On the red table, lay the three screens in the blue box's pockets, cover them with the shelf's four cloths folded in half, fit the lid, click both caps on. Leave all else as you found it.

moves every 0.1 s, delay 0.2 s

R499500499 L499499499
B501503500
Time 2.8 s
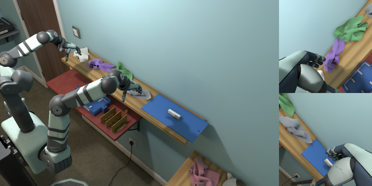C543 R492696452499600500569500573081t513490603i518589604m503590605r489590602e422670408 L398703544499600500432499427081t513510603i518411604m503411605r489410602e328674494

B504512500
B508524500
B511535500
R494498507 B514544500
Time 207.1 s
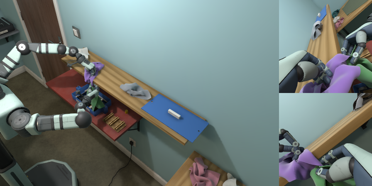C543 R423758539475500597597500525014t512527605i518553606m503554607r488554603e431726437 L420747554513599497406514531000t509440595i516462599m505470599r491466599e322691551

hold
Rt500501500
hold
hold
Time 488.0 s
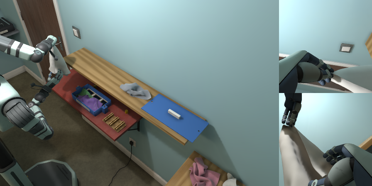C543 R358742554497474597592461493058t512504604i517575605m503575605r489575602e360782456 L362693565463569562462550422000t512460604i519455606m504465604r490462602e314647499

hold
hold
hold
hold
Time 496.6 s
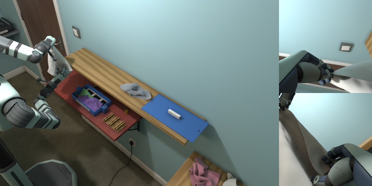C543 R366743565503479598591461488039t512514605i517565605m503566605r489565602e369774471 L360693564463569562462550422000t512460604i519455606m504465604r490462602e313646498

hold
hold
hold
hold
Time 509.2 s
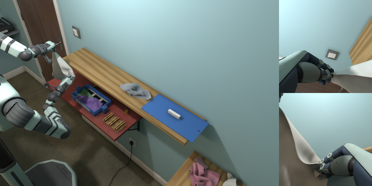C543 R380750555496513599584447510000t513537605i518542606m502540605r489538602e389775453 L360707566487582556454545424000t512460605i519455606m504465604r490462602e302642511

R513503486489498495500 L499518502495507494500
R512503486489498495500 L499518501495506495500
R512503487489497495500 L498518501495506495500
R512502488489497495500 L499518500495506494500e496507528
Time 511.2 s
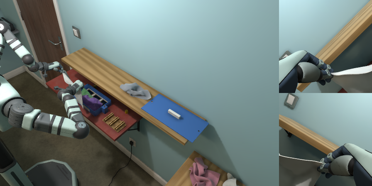C543 R402755533498579561559452565000t512538605i518543606m502540605r489538602e427735426 L366750564539589522438543434000t512460605i519455606m504465604r490462602e296663557

R502500496495499498500 L501508498499503498500
R501500497496499498500 L500504498499502498500
hold
R499500498 L500500498
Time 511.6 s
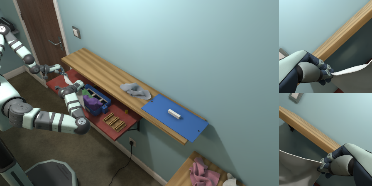C543 R404755532500584554556456570000t512538605i518543606m502540605r489538602e429731429 L367755564544588517437543436000t512460605i519455606m504465604r490462602e289673566

hold
hold
hold
R499499500
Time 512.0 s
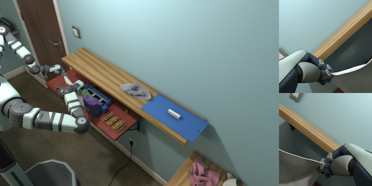C543 R404755531500585553556456571000t512538605i518543606m502540605r489538602e429730430 L367755564544588516437543436000t512460605i519455606m504465604r490462602e287675567

hold
hold
hold
hold
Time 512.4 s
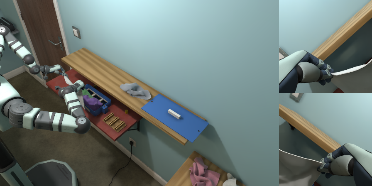C543 R404755531500585553556456571000t512538605i518543606m502540605r489538602e429730430 L367755564544588516437543436000t512460605i519455606m504465604r490462602e287675567

hold
hold
hold
R499499499
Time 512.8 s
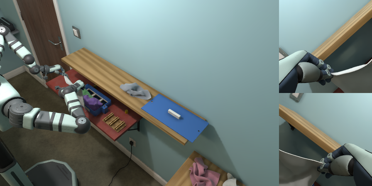C543 R404755531500585553556456571000t512538605i518543606m502540605r489538602e429730430 L367755564544588516437543436000t512460605i519455606m504465604r490462602e287675567

hold
hold
hold
hold
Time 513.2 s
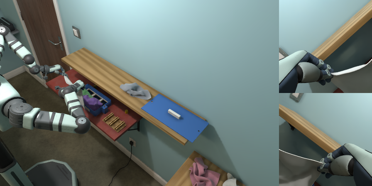C543 R404755531500585553556456571000t512538605i518543606m502540605r489538602e429730430 L367755564544588516437543436000t512460605i519455606m504465604r490462602e287675567

hold
R499499499500501500500
R498499498499501500500 L498500498500500501500
R496500498498501500500 L497500498499499501500
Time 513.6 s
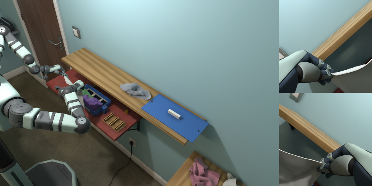C543 R404755531500585553556456571000t512538605i518543606m502540605r489538602e429730430 L367755564544588516437543436000t512460605i519455606m504465604r490462602e287675567

R495501497496501500500 L496500497498499502500
R496500495495501500500 L495500496498500502500
R495500495495502500500 L494500496498500502500
R495500495494503500500 L494500495497499503500
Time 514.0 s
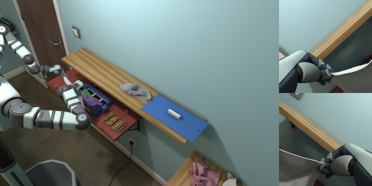C543 R403756530501587549557459571000t512538605i518543606m502540605r489538602e429728434 L366756563542590515436541435000t512460605i519455606m504465604r490462602e288673566

R495500495494502500500e499479524 L494500495497499504500
R496500494494502499500e499475521 L494501496497499503500
R495500494494502499500e497469520 L494501496497499503500
R495499495495503500500e496466517 L494500496498499503500
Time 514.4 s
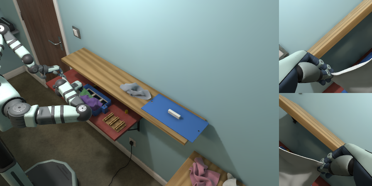C543 R401756528502591542559465573000t512538605i518543606m502539605r489538602e430721443 L363756561538592511435535432000t512460605i519455606m504465604r490462602e289670564

R497500496496502500500e497474511 L495500496499500502500
R498500497497501500500e497483507 L497500497499500501500
R498500497498501500500e498491503
Re499493502
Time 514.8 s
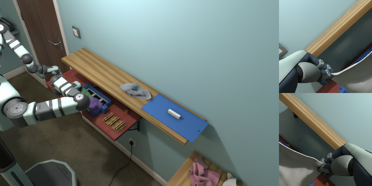C543 R400757526503593536561470573000t512539605i518543606m502539605r489538602e428708450 L361757560535593509435531431000t512460604i519455606m504465604r490462602e290668563

hold
hold
hold
hold
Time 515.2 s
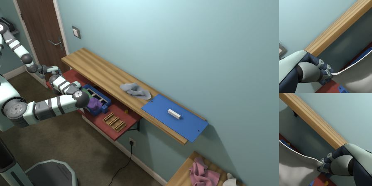C543 R400757526503594535561470573000t512539605i518543606m502539605r489538602e428704451 L361757560534594508435530430000t512460604i519455606m504465604r490462602e289668563

hold
hold
hold
hold
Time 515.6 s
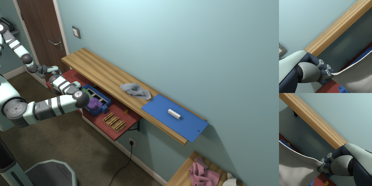C543 R400757526503594535561470573000t512539605i518543606m502539605r489538602e428704451 L361757560534594508435530430000t512460604i519455606m504465604r490462602e289668563

hold
hold
R499500499
R499505499e500505499 L499505498e498508501
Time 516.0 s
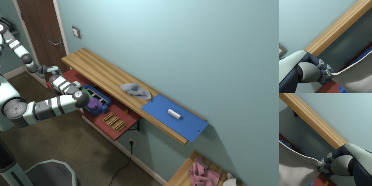C543 R400757526503594535561470573000t512539605i518543606m502539605r489538602e428704451 L361757560534594508435530430000t512460604i519455606m504465604r490462602e289668563

R499513499e500514499 L499513499e498517501
R499520499e500522499 L500520499e499522502
R499524499e501525499 L500524499e502525503
R499525499e501525499 L500525499e502525503
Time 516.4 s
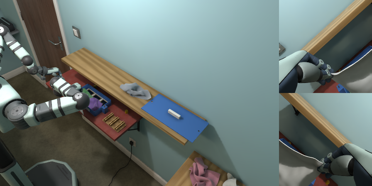C543 R399761526503594535561470573000t512539605i518543606m502539605r489538602e428707451 L361761560534594508435530430000t512460604i519455606m504465604r490462602e289672563

R499523499e500524500 L499523499e501524502
R499519499e500521500 L499519499500500500500e499521500
R498512499e500516500 L499513498e496516498
hold
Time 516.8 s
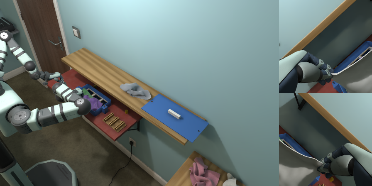C543 R400772526503594535561471573000t512539605i518543606m502539605r489538602e428718451 L361772560534594508435530430000t512460604i519455606m504465604r490462602e290682564

hold
R499499499
hold
hold
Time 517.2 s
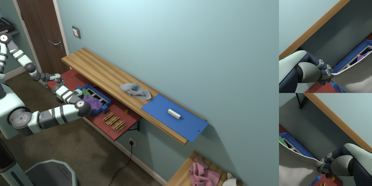C543 R399774526503594535561470573000t512539605i518543606m502539605r489538602e428721451 L361774560534594508435530430000t512460604i519455606m504465604r490462602e289686563

hold
hold
hold
hold
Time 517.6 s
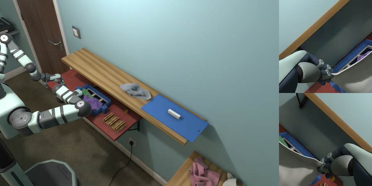C543 R400774526503594535561470573000t512539605i518543606m502539605r489538602e428721451 L361774560534594508435530430000t512460604i519455606m504465604r490462602e289686563

hold
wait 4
R500499500e500496498 L500499500
R502499502e500494497 L502498502
R503497504501500499500e500494497 L504497504
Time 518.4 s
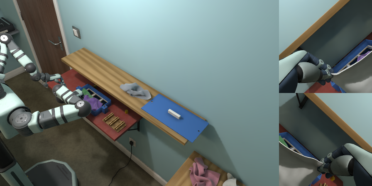C543 R400774526503594535561470573000t512539605i518543606m502539605r489538602e428721451 L361774560534594508435530430000t512460604i519455606m504465604r490462602e289686563

R505497506e500493496 L506496507501500499500
R508496508501500499500e501495493 L508496509
R509497510502500499500e502501494 L509497510501500498500
R510499511502500499500 L510499510
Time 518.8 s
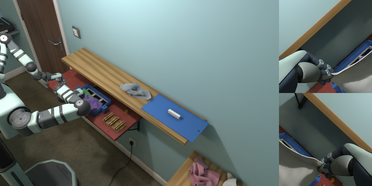C543 R402773528504593536561469573000t512539605i518543606m502539605r489538602e427718450 L363773562535593509435531431000t512460604i519455606m504465604r490462602e288687563

R510502511502500499500 L510502511501500498500
R510503511 L510503511502500498500
R509505511501500499500 L510504511
R509506511502500498500 L510506511502500499500
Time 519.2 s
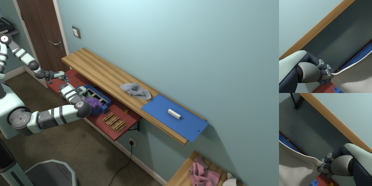C543 R406773533506592538561467572000t512539605i518543606m502539605r489538602e428720447 L368773567537593510435533431000t512460605i519455606m504465604r490462602e287690566

R510506510502500498500 L510507511502500498500
R510506510502500499500 L509507510
R508508510502500499500 L509507510501500498500
R508508510502500498500 L509507510502500498500
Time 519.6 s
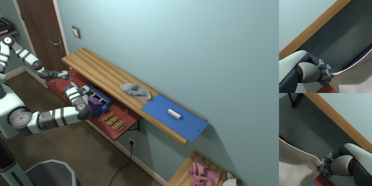C543 R411776538508591540560464571000t512539605i518543606m502539605r489538602e429723446 L373776573539591512436536432000t512460605i519455606m504465604r490462602e289694568

R508508510502500498500 L509508510502500498500
R509508510e500511501 L509508510
R509508510502500499500 L509508510501500499500
R509507511 L509507510501500498500
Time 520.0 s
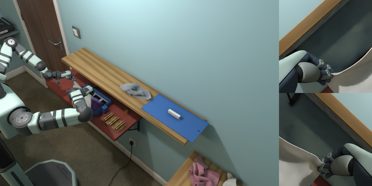C543 R415780543510590542559461570000t512539605i518543606m502539605r489538602e429727446 L377780577541590514437539433000t512460605i519455606m504465604r490462602e291698570

R509506511501500499500 L510506511
R509506511501499499500 L510506511501500499500
R510506511 L510506510
R510506511501500499500 L510506511501500499500
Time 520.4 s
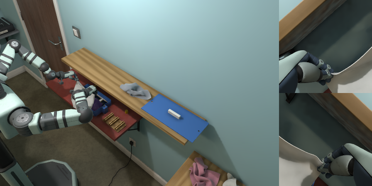C543 R420783549511589543559459570000t512539605i518543606m502539605r489538602e429730448 L381783583542589515438541433000t512460605i519455606m504465604r490462602e294702571

R510506511 L510506511501500499500e508510502
R510505511 L509506511e508511502
R510505511501500500500 L510506511501500499500e509510501
R509506511 L510505511e510510500
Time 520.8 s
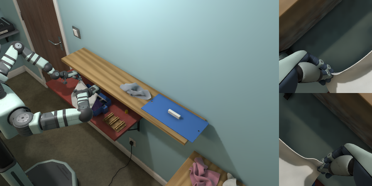C543 R425786554512589544558458570000t512539605i518543606m502539605r489538602e428731451 L386786588543589516438542434000t512460605i519455606m504465604r490462602e298706572

R510506511501500499500 L510505511
R510505511 L510505511
R511504511 L510505511
R510505511 L510505511
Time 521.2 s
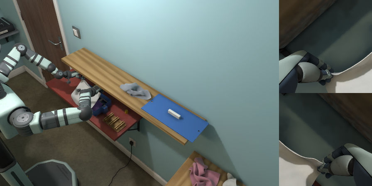C543 R429789559512589545558457569000t512539605i518543606m502539605r489538602e427733454 L391789593543588517438543434000t512460605i519455606m504465604r490462602e301709572

R509504510 L510504510
R508504509 L509503509
R507503507 L506503507
R504502505 L504502505
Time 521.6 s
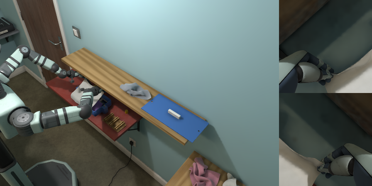C543 R434792565512588545558457569000t512539605i518543606m502539605r489538602e425734459 L396792599543588517438543434000t512460605i519455606m504465604r490462602e305713571

R502500502 L502501503
R501499500
R500499499
hold
